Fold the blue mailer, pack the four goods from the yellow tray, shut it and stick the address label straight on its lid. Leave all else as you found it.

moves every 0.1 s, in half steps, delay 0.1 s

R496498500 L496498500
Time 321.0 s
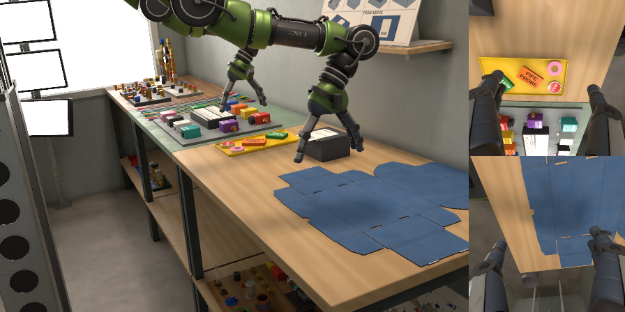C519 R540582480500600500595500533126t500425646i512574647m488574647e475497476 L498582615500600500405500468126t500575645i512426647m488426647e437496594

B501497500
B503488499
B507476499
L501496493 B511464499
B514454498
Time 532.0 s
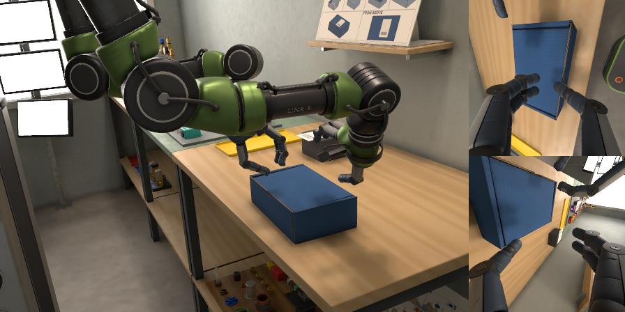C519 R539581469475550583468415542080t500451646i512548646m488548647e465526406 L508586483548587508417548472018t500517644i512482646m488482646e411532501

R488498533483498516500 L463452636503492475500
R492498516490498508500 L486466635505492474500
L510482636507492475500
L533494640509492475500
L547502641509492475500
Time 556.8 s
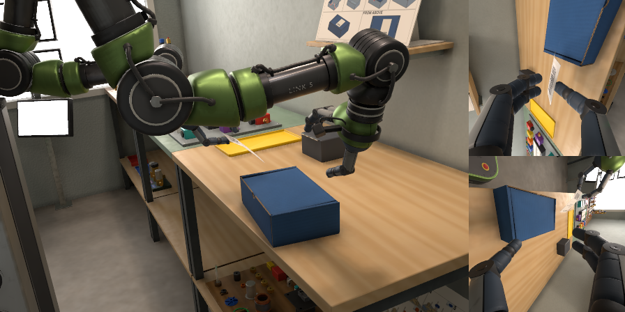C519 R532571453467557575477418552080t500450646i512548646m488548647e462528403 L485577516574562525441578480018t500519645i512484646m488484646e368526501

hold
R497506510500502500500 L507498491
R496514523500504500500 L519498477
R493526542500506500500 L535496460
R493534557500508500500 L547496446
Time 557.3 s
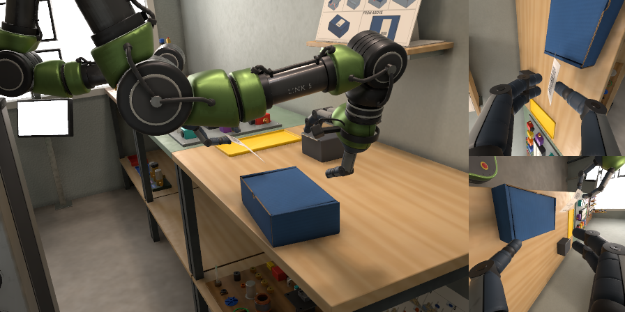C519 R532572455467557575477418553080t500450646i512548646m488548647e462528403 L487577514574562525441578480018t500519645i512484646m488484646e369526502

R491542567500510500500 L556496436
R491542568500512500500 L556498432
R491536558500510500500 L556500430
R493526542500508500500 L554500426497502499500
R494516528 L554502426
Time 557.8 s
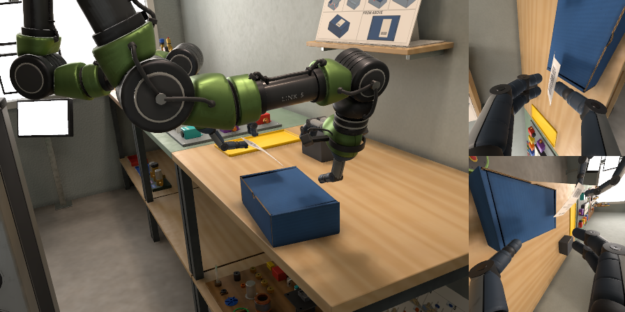C519 R531580467472557577481418554080t500450646i512548646m488548647e461528406 L498577502574562525441578480018t500519645i512484646m488484646e380529506

R496510517 L553502424
L554504426497500499500
L552502427
L544502439496500500500
L533500454
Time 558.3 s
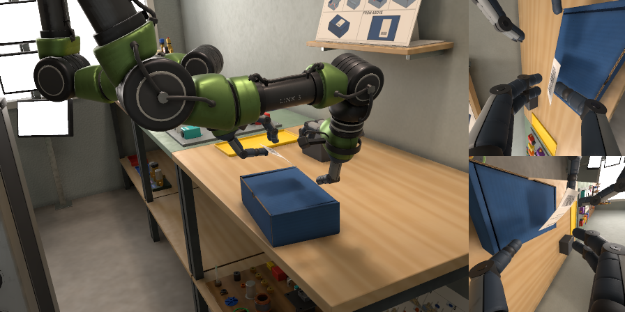C519 R531582470473557577482418554080t500450646i512548646m488548647e462527407 L508577487574562524442578479018t500519645i512484646m488484646e394532505

L520500470
L510500483
L504500490t500500501
hold
hold
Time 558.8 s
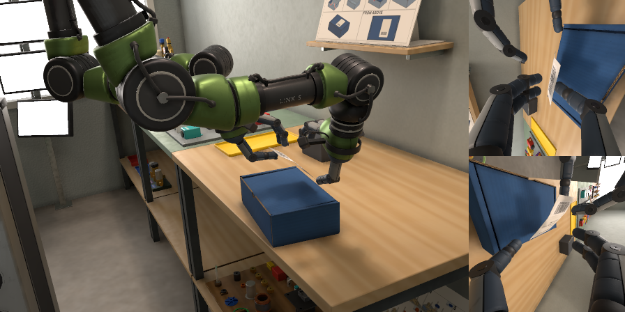C519 R531582470473557577482418554080t500450646i512548646m488548647e461527407 L512578482574563523441578478018t500519646i512484646m488484646e400532504

hold
hold
L498504501
L499508498t500500499
L499516498502500499500
L500522496
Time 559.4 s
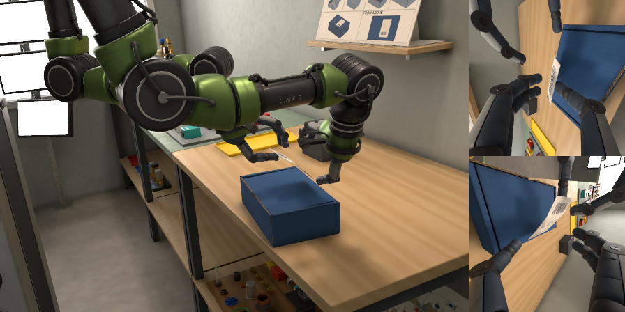C519 R531582470473557577482418554080t500450646i512548646m488548647e461527407 L512579482574563523441578478018t500519646i512484646m488484646e400532504

L498526496
L498526496
L495522498
L493518499
L488518498
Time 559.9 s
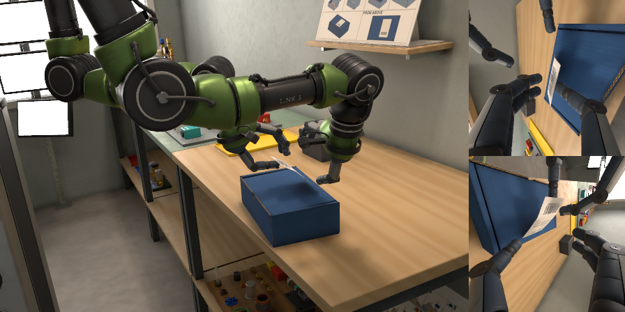C519 R531582470473557577482418554080t500450646i512548646m488548647e461527407 L512584481575562524442578479018t500519645i512484646m488484646e400532503

R495500504 L486520497
R492504516 L483522496
R488508533 L481526497
R483510548500502500500 L481528497
R479512560 L483528496
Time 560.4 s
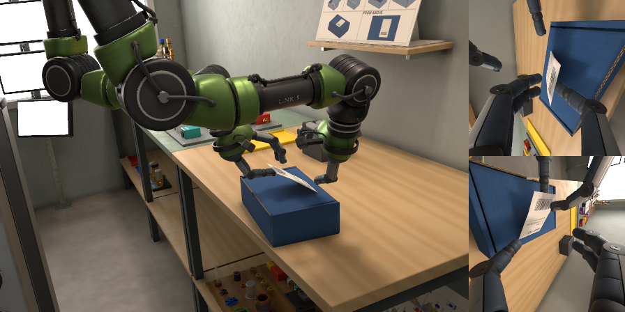C519 R530583473473557577482418554080t500450646i512548646m488548647e461527407 L510588481575562524442578479018t500519645i512484646m488484646e399532504

R477512566 L485528495
R477514566 L488526496
R481518553 L490524497
R484522541 L493522499
R489526526 L496516500
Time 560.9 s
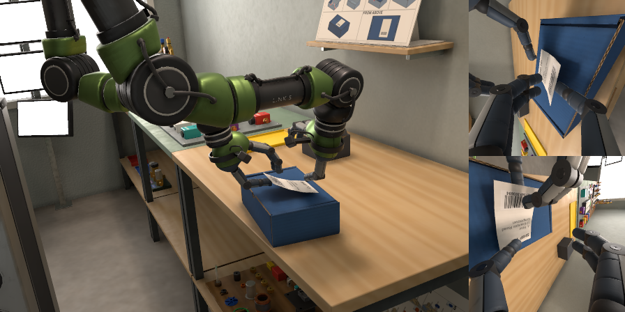C519 R526586485474557578482418555080t500450646i512548646m488548647e462527412 L507593480575562524442578479018t500519645i512484646m488484646e398532505

R491528515 L496512500
R492528507
R494524502
R496522502
R497518499
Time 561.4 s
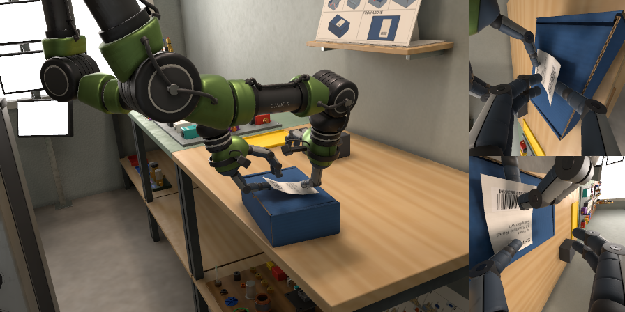C519 R525591487474557578482418554080t500450646i512548646m488548647e462526413 L507595480575562524442578479018t500519645i512484646m488484646e398532505

R497516499 Lt500501501
R497512499
Rt500498499
hold
Rt500495499
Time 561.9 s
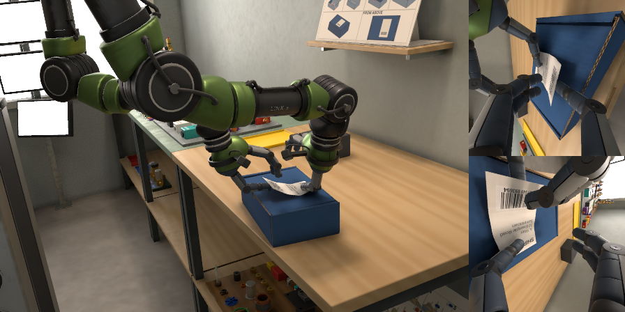C519 R525593487474557578482418555076t500455646i512548646m488548647e463526413 L507595480575562524442578479019t500520646i512484646m488484646e398532505

Rt500494500
Rt500493500 Lt500499499
Rt500492500
Rt500491500
Rt500490500
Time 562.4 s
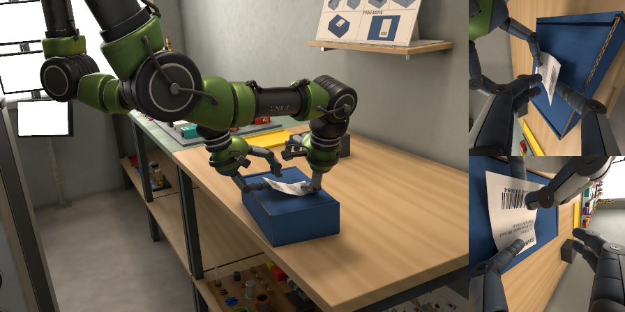C519 R525593487474558578482418555076t500455645i512548646m488548647e463526413 L507595480575562524442578479018t500519645i512484646m488484646e398532505

Rt500490500
R498504501t500489500
Rt500489500 L500500500498502505500
Rt500488500 L500500500497504510500
L501500502494506518500
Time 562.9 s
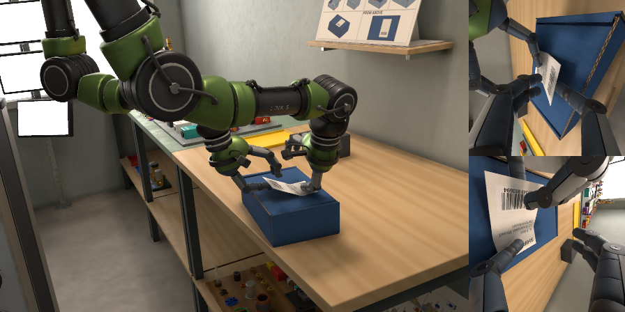C519 R525593487474558577482418555077t500454646i512548646m488548647e463526413 L507595480574563523441578478018t500519645i512484646m488484646e398532505

Rt500487499 L503500501492508523500
L503500501492508527500
Rt500486499 L503500501492510529500
L503500501492514529500
Rt500485498 L503500501492516529500
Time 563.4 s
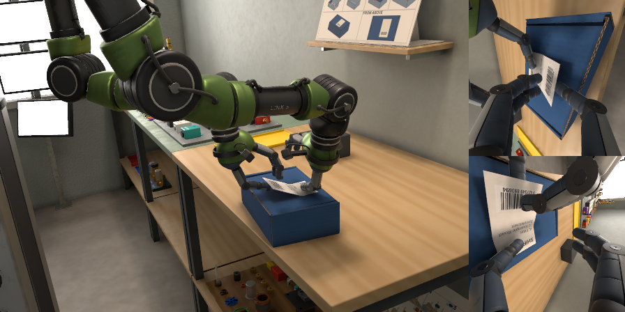C519 R525593487474558577482418555077t500454646i512548646m488548647e463526413 L507596480563576515427565479018t500519645i512484646m488484646e404532502

R497506499502500499500 L502502499493518531500
Rt500484498 L502502499493518531500
R497506499t500484498 L504502498494518533500t500498500
Rt500484498 L504502498494518533500
Rt500484498 L504502498495518530500
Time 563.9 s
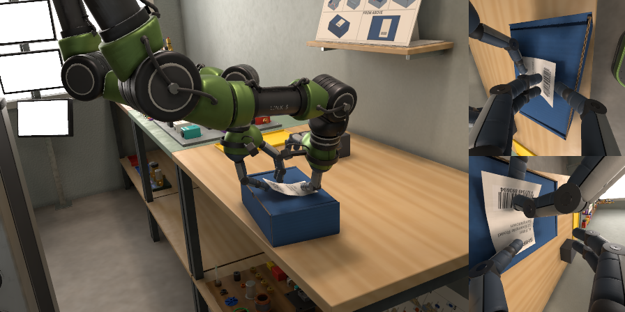C519 R525593488474557578482418554078t500453645i512548646m488548647e463526413 L508596480549587506414549486017t500519645i512484646m488484646e411532500

Rt500483498 L501502497496518528500
L499502498498514520500
hold
L497500499
Rt500482498 L493502499
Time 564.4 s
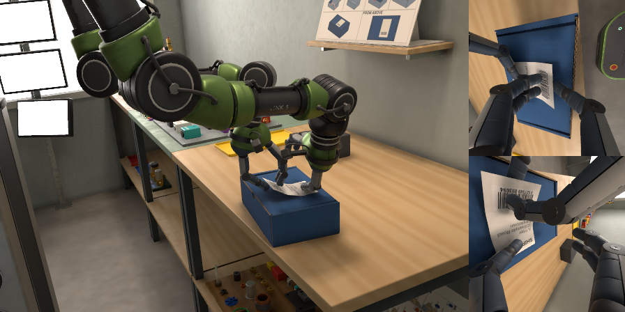C519 R525593488474557578482418554078t500452645i512548646m488548647e463526413 L508597479535594500407535494016t500517645i512484646m488484646e420530499

L492500497501500502500
L490500497
Rt500482498 L492500497
hold
Rt500482498
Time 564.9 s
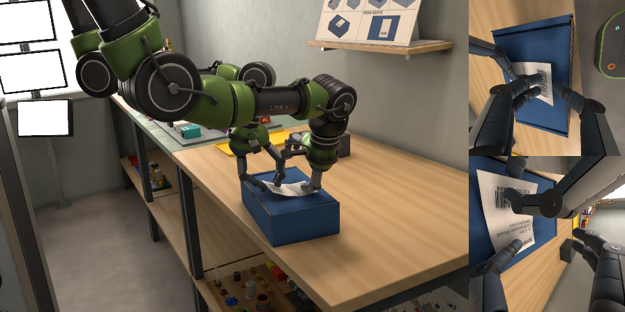C519 R525593488474557578482418554079t500452645i512548646m488548647e463526413 L506597479534594500406534494016t500517645i512484646m488484646e420531499

hold
Rt500482498 L498500501
hold
hold
Rt500481497
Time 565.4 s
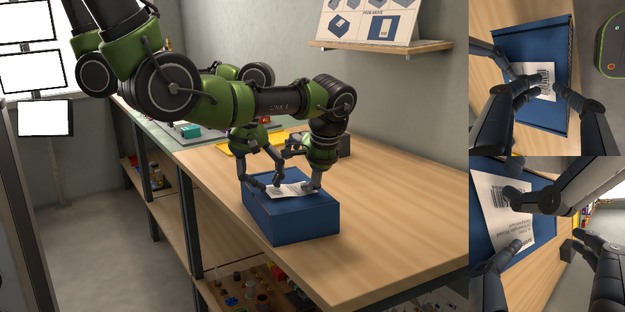C519 R525593488474557578482418554079t500452646i512548646m488548647e463526413 L506597479534594500406534494016t500517645i512484646m488484646e419531499

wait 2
R498512496
R498514496
R498516496
R497518499
R497518499t500480497 L499498498
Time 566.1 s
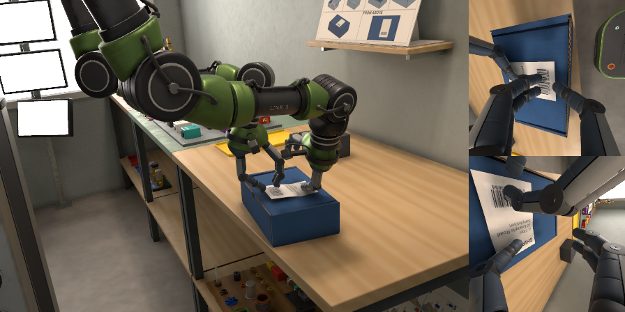C519 R525593488474557578482418554078t500453645i512548646m488548647e463526413 L506597479534594500406534494016t500517645i512484646m488484646e419531499

R497518499t500479497 L497498499499500498500
Rt500478497 L493498499
Rt500477497 L491498499500500496500
Rt500476497 L490498497502500495500
Rt500475497 L490496497502500495500
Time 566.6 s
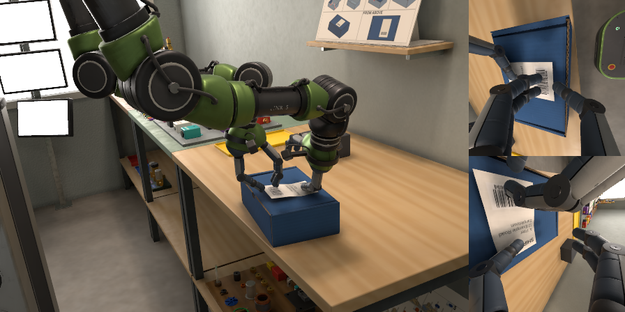C519 R525593488474558578482418555076t500454645i512548646m488548647e463526413 L505597478536593500407536494016t500517645i512484646m488484646e418531499

Rt500474497 L488498498502500495500
L490498497
Rt500473497 L493498499500500496500
L495498498
Rt500472496
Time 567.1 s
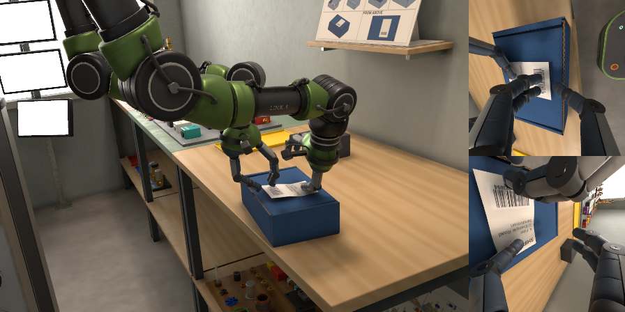C519 R525593487475558578482418555077t500454646i512548646m488548647e463526413 L503596478539592501408539494016t500517645i512484646m488484646e415531500

hold
Rt500472495
Rt500471495
hold
Rt500470495
hold
Rt500470494
Rt500469494 L503502503
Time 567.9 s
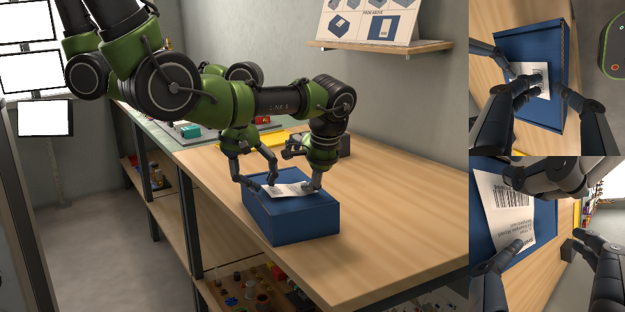C519 R525593488475558578482418555078t500453646i512548646m488548647e463526413 L503596478539592501408539494016t500517645i512484646m488484646e414531500

hold
hold
Rt500468493
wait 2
Rt500468493 L495494498
Rt500467492 L484486498
R497518499 L468474507496502495500
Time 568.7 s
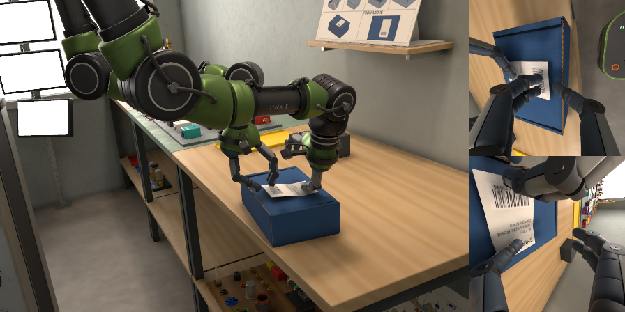C519 R525593488475558578482418555078t500452646i512548646m488548647e463526413 L503596478539592501408539494016t500517645i512484646m488484646e414531500

R497516499 L453462522493502488500
R497508497 L437452547489502479500
R495500498 L427444571489502472500
R488492496 L428444592492502471500
R479486496 L430446604498504473500
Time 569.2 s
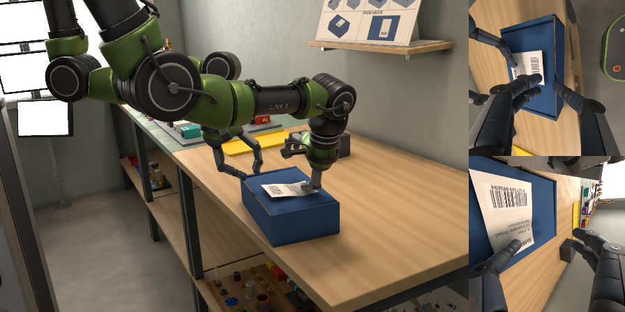C519 R525592489474557578482418554083t500448645i512548646m488548647e463526413 L492588485549587495413549493016t500517645i512484646m488484646e393532504

R463490494t500474494 L439454614505504474500
R448496493t500481495 L444460618509504475500
R448510493t500487497 L449466623511504474500
R458522493t500493498 L452470621513504473500
R472532496t500497499 L461476605512504478500
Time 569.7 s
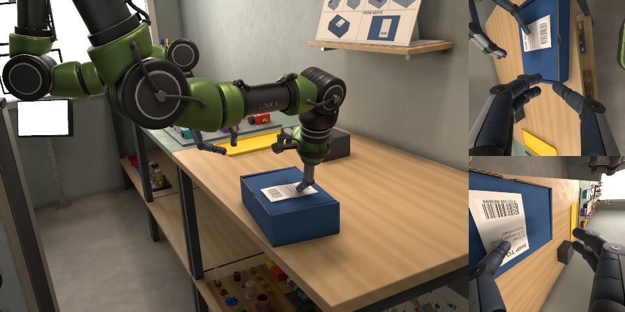C519 R520589488475558578481418554097t500433643i512548646m488548647e457528411 L483580506562578494422562496016t500517645i512484646m488484646e376528500

R481538497500500504500t500499500 L471482581510502483500
R482540499t500500501 L481490553509502490500
R486538502t500499501 L488494535506500493500
R486532503t500496500
Rt500493500
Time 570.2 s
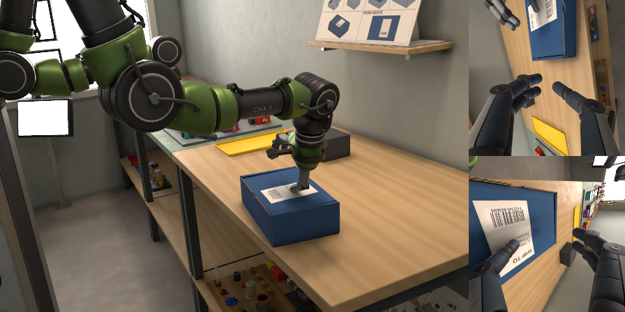C519 R518593487475559576480420556080t500451645i512548646m488548647e456528410 L477576521571571498429571502016t500517645i512484646m488484646e371526489

R489512505
R489500505t500488500
R486488503t500487499
R480480499t500487499
R463478494
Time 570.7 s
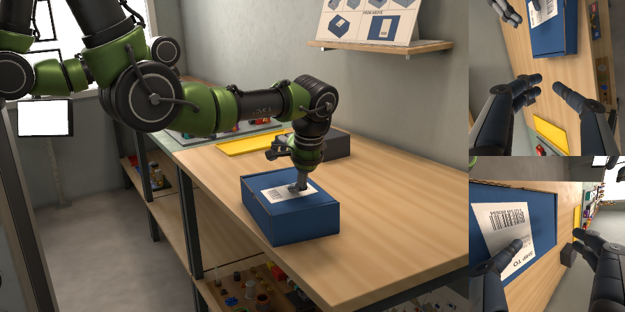C519 R517593488475559577481419556080t500451646i512548646m488548647e456529410 L477576522571571498429571502016t500517645i512484646m488484646e371526489

R446480485
R444492484t500498500
R451504486t500507501
R468516491t500509501 L497500499
R482522494t500508500
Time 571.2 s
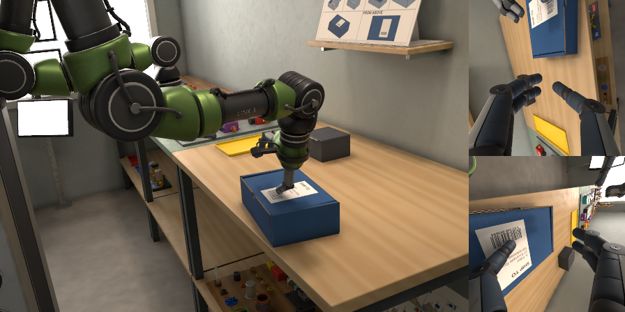C519 R509590486474558577482418555088t500442645i512548646m488548647e448531406 L477576522571570498430571502016t500517645i512484646m488484646e371526489

R493524499t500505500
R496524500
R497520499
hold
R496508500t500495500
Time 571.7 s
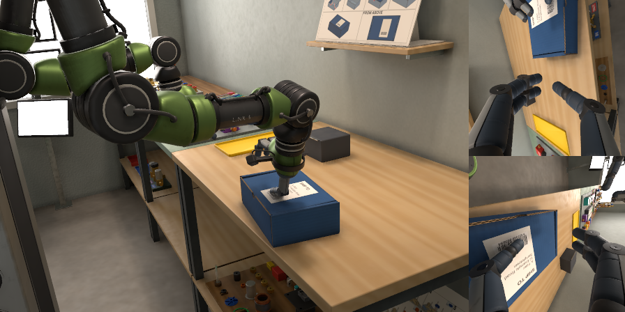C519 R507594485474558577482418555075t500455645i512548646m488548647e447531405 L477576522571571498429571502016t500517645i512484646m488484646e371526489

R496500502t500492500
R496490502t500491500
R497478499t500490500
R504464488t500490500
R510450472t500492500
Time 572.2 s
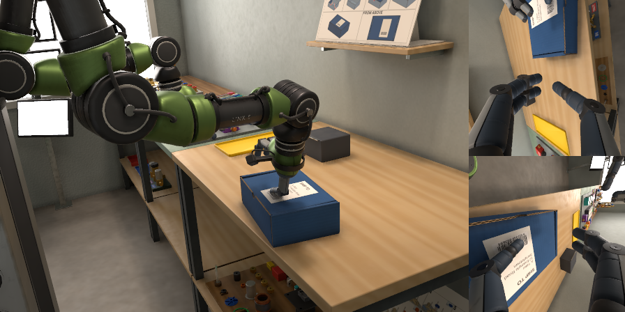C519 R507593486474558577482418555078t500452646i512548646m488548647e447531405 L477576522571571498429571502016t500517645i512484646m488484646e371526489

R524440453t500501500
R533436437t500504500
R546438427
R553444424t500503500
R550456436
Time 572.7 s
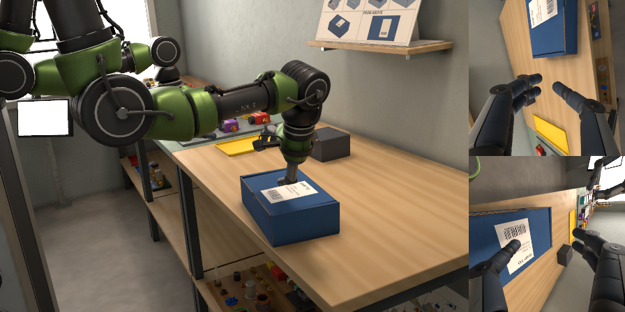C519 R511583477474558578482418555081t500449645i512548646m488548647e446531403 L477576522571571498429571502016t500517645i512484646m488484646e371526489

R540468449
R526480468
R515486479
hold
R502496495
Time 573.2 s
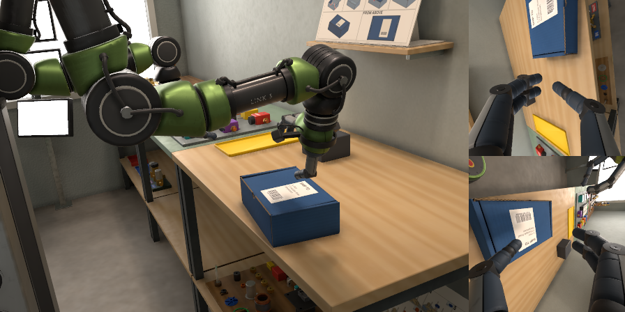C519 R519577468474557578482418555080t500451645i512548646m488548647e450531403 L477576522571571498429571502016t500517645i512484646m488484646e371526489

hold
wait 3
L497498499
L495498498
hold
hold
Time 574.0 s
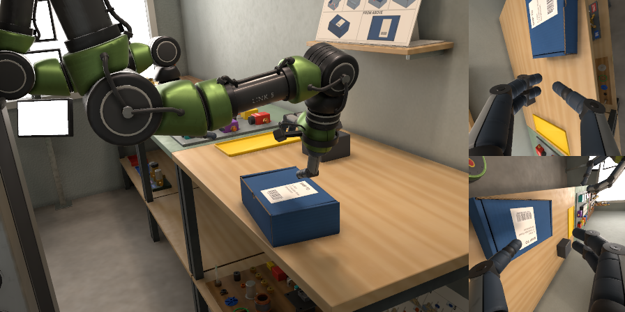C519 R520576467474558578482418555080t500451645i512548646m488548647e450531403 L477576522571571498429571502016t500517645i512484646m488484646e370526489

hold
hold
R501496487 L497498503t500509500i500491500m500491500
R504492472 L494496507t500517500i500482500m500483500
R507488449 L490494513t500520500i500479500m500479500
R510484435 L485492517
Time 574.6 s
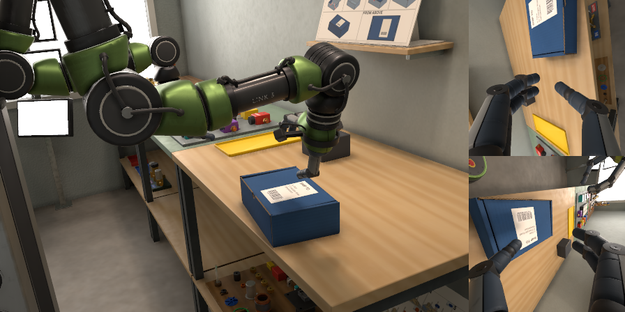C519 R520576466474558578482418555080t500451645i512548646m488548647e450531403 L477576523571571498429571502030t500524645i512478647m488477646e370525488

R512482424 L483490518505500502500t500508500
R512480419 L482488520508500503500
R512480417 L482488520512500504500
R512480417 L483488522513500505500
R512480417 L483490522515500505500
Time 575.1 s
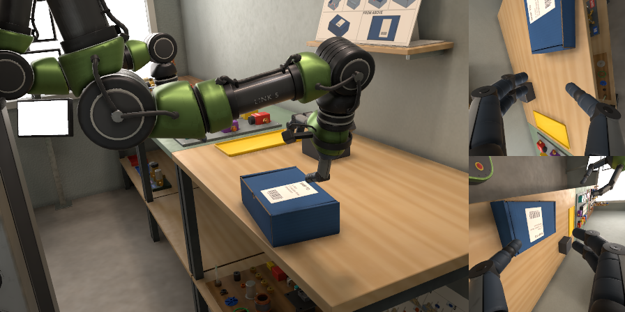C519 R523572450474557578482418554080t500451645i512548646m488548647e449531399 L474574527570572501428570505060t500539645i512462646m488462646e370525486

R512480419 L482490520515500505500
R511484433 L483492518512500504500
R507488449 L486492514510500503500
R504492468
R501494480
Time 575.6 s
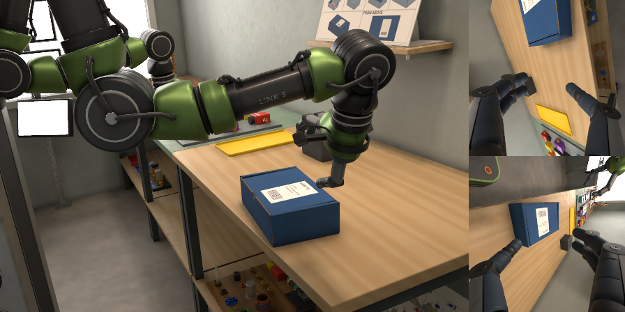C519 R525569437474557578482418554080t500451645i512548646m488548647e450531398 L471572530568573506427567510060t500539645i512462646m488462646e369525486

R500496489
hold
hold
R497498499
hold
hold
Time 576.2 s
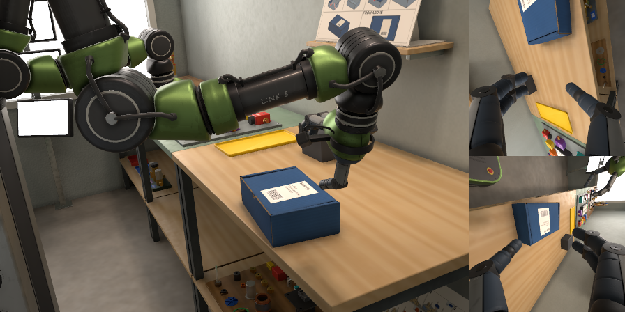C519 R525569435474558578482418555080t500451645i512548646m488548647e451531397 L471572531568573507426567511060t500539645i512462646m488462646e369524485

hold
hold
R496498502
hold
hold
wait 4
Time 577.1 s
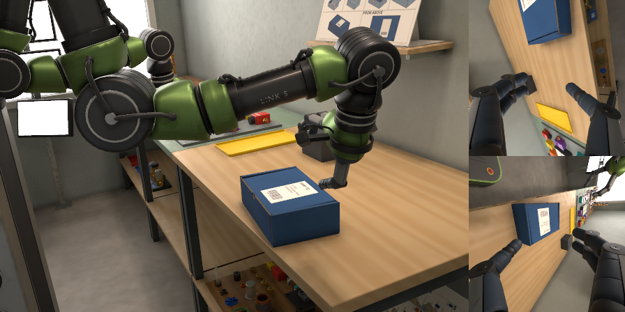C519 R525569435474558578482418555080t500451645i512548646m488548647e451531397 L471572531568573507426567511060t500539645i512462646m488462646e369524485

hold
hold
hold
hold
hold
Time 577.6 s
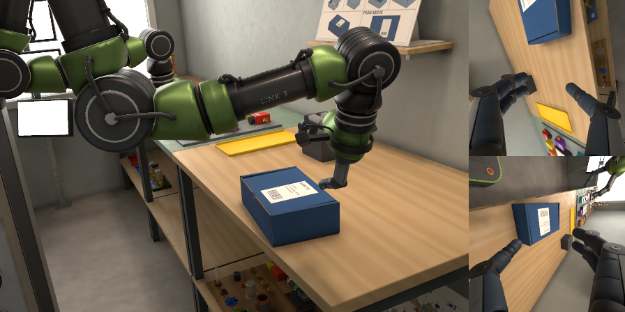C519 R525569435474558578482418555080t500451645i512548646m488548647e451531397 L471572531568573507426567511060t500539645i512462646m488462646e369524485

done
